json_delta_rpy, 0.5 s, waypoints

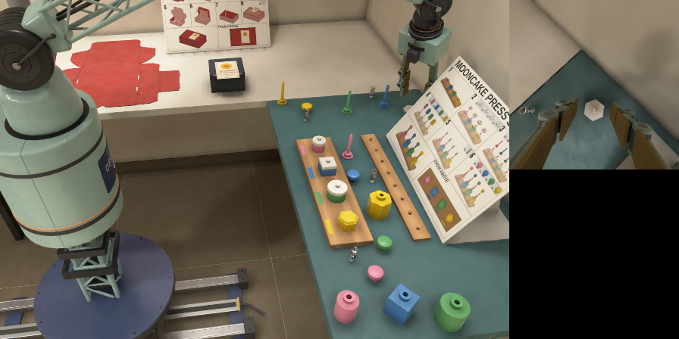R 1091 170 869, 20 16 -97, 60 -80 -1, 64. Base. Camera 417 -946 1627, 10 73 -67, 99 -14 0

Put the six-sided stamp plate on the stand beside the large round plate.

{"arm": {"position": {"x": 2.6, "y": -0.8, "z": -39.8}, "rotation": {"roll": 0.4, "pitch": -1.8, "yaw": -0.9}}, "base": {"forward": -0.2, "left": 0.1, "turn_left": 0.0}}
